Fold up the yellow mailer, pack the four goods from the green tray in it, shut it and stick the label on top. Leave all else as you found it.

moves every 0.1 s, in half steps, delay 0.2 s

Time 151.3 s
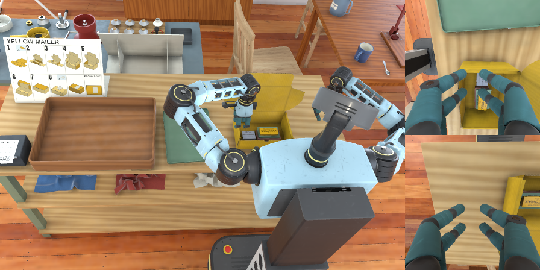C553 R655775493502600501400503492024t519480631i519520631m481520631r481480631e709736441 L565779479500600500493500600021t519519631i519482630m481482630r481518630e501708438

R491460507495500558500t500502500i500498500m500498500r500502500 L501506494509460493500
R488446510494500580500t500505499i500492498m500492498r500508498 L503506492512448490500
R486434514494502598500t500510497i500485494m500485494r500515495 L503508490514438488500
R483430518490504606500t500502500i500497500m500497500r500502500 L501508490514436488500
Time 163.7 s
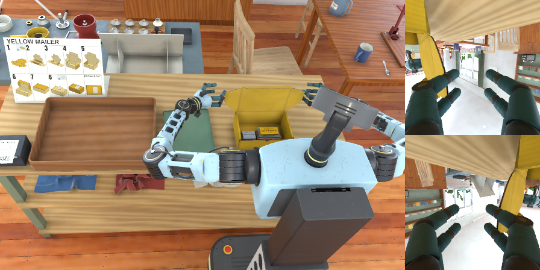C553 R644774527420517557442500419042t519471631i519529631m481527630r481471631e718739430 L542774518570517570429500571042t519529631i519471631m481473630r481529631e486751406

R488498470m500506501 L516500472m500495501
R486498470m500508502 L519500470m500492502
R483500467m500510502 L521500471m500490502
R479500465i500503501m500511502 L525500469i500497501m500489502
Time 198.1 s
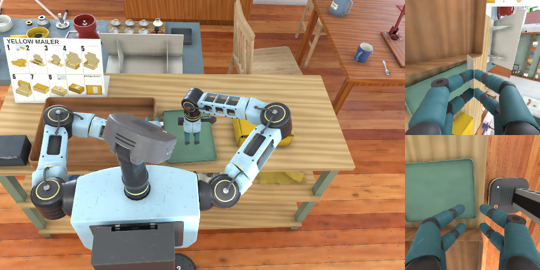C553 R513775453500600500509500400023t518480631i519519631m481520631r481480631e578700416 L475769462492557581494418557000t519507629i519497629m481498630r481507630e406722422

B506459500
L504500499 B507453500
B509448500
B509443500
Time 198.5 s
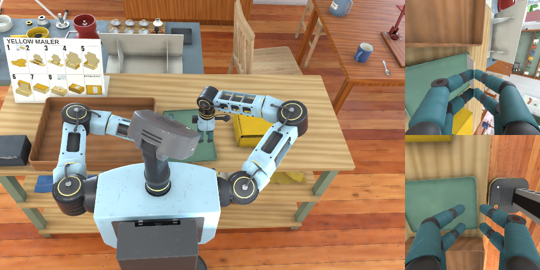C553 R529775457500600500509500400023t518480631i519519631m481520631r481480631e591700419 L491769466492557581494418557000t519507629i519497629m481498630r481507630e419722425

B510439500
B510436500
Li500530477r500462467 B511434500
B511432500
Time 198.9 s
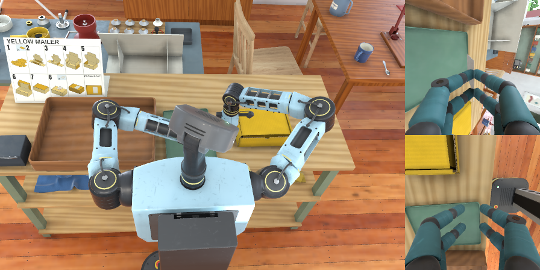C553 R553775463500600500509500400023t518480631i519519631m481520631r481480631e614700425 L515769472492558581494418557000t519507629i519497629m481498630r481507630e442722430

B511431500
B511432500
B511434500
B510436500
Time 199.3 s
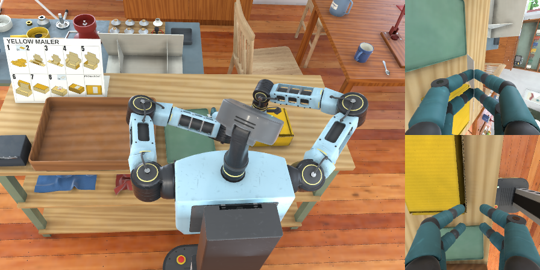C553 R580775470500600500509500400023t518480631i519519631m481520631r481480631e641700432 L542769479491558581494418557000t519507629i519497629m481498630r481507630e469722437

B509439500
B509443500
B509447500
B508453500
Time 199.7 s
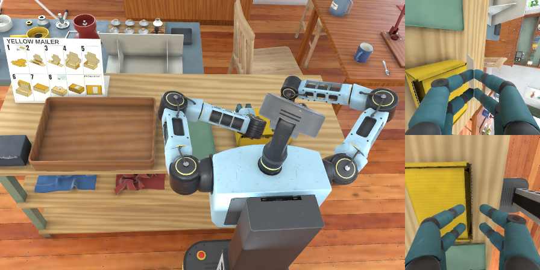C553 R606775476500600500509500400023t518480631i519519631m481520631r481480631e667700438 L568769486491558581494418557000t519507629i519497629m481498630r481507630e495722444

B506460500
B505467500
B504473500
B503481500
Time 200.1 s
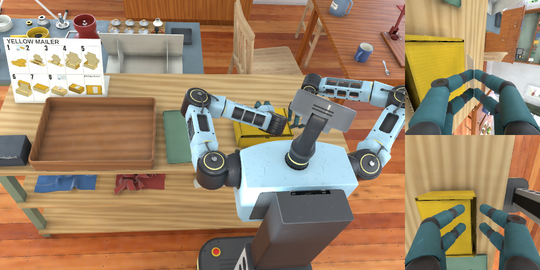C553 R625775481500600500509500400023t518480631i519519631m481520631r481480631e687700444 L587770490491558581494418557000t519507629i519497629m481498630r481507630e514722449

B502489500
hold
hold
hold
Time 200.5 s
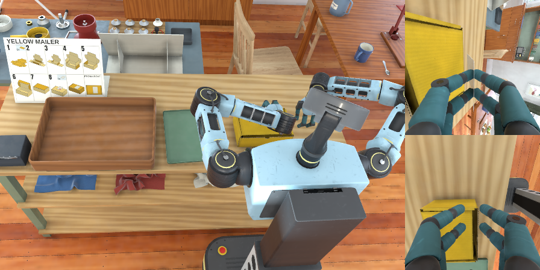C553 R632775483500600500509500400023t518480631i519519631m481520631r481480631e695700446 L594769492491557581494418557000t519507629i519497629m481498630r481507630e523722451

hold
hold
hold
Li500530478m500533474r500462466
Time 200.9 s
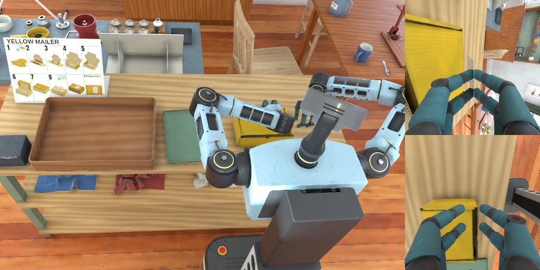C553 R631775483500600500509500400023t518480631i519519631m481520631r481480631e695700446 L593769492491557581494418557000t519507629i519497629m481498630r481507630e523722451

hold
hold
hold
hold
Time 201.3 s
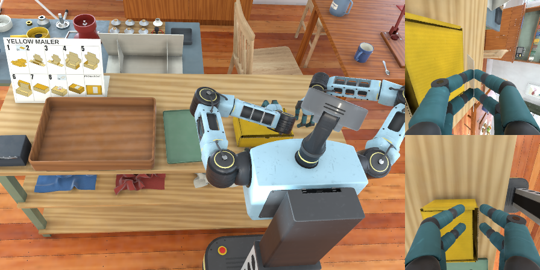C553 R631775483500600500509500400023t518480631i519519631m481520631r481480631e695700446 L593769492491558581494418557000t519507629i519497629m481497630r481507630e523722451

R487498516498500500500t500505500i500496500m500495500r500504500 L503514505e510496501
R474496539 L507532509e516488504
R457496571494500499500t500506500r500504500 L510550516
R444496593494498499500t500506500i500496500m500495500r500504500 L510560516
R436494608494498499500t500506500i500496500m500495500r500504500 L508558503
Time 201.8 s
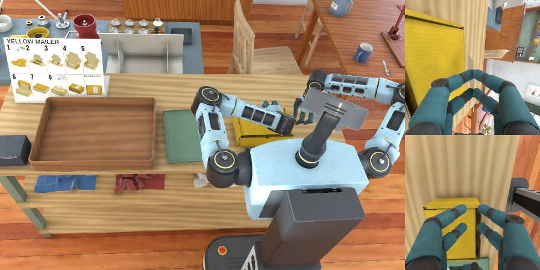C553 R629775486500600499509499400016t518484631i519517631m481516631r481483631e693700448 L594773493491557582494418557000t519507629i519497629m481497630r481507630e524722451

R430498605494498499500t500506499m500495500r500504500 L504554486e520516501
R421508581496500499500t500506499i500496500m500495500r500504500 L502546476498502498500e520500501
R413520554t500505500i500496500m500495500r500504500 L502540474496502499500e514494502
R405534526t500504500i500496500m500495500r500504500 L501534478494502499500
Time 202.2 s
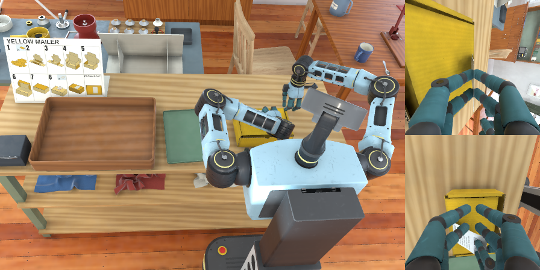C553 R618774504501600493510493401005t518491631i519513631m481511631r481487631e677703457 L595783494491557581494418557000t519507629i519497629m481497630r481507630e528725452

R405542510i500496500m500495500r500504500 L500526484494500499500
R417538502502500500500i500496500r500504500
R436534499i500496500r500504500
R456542496t501500500i500497500m500499500r500503500
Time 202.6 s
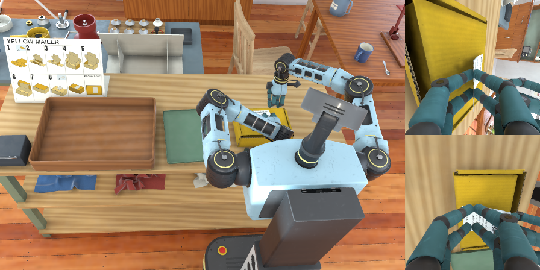C553 R603780509501600492510492401000t518495631i519509631m481506631r481491631e659709462 L596789491492560580494420559000t519507629i519497629m481497630r481507630e530725452

R473554492t501508496i500489495m500488494r500511495
R485556490t500517490i500475485m500474484r500524485
R493546491t500526483i500464473m500463471r500535473
R497532493t500526482i500463470m500462468r500537470
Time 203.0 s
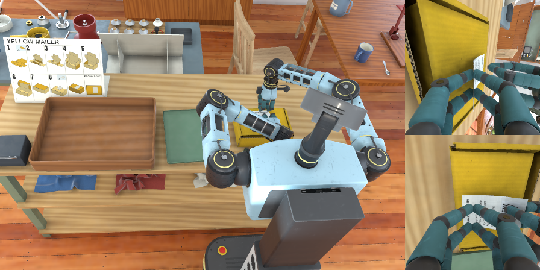C553 R595788509501600492510492401000t519496631i519507631m481505631r481493631e650714462 L596789490492560580494420560000t519507629i519497629m481497630r481507630e530725452

R499524496i500463470 Lt500482489i500523485m500526482r500468476
L501498496t500494497i500508496m500510495r500488494
R501510496 Lt500501500i500499500m500499500r500501500
L501498496t500503500i500497500m500497500r500503500
